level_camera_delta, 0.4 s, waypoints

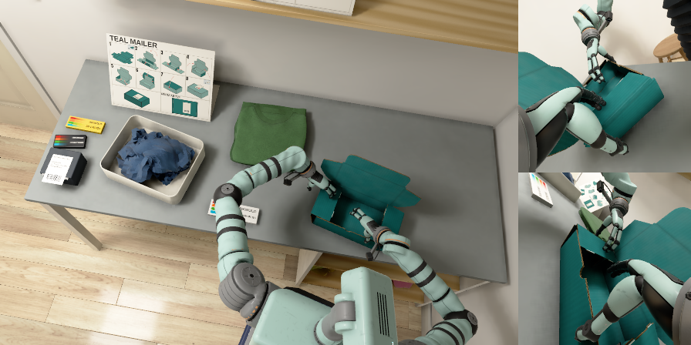R 432 1423 471, -9 98 19, -41 -21 89, 81, tips 13 -17 100, 18 95 100, 3 96 102. L 300 1419 602, 18 98 -7, -89 19 40, 71, tips 13 2 104, 18 -81 105, 3 -82 105. Base. Camera 1496, 5 90 43, 100 -5 0

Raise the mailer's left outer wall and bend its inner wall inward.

R500500501500500500499t498501500m500500501 L491507503501500503486t500499501i500500500m500510501 B500500500
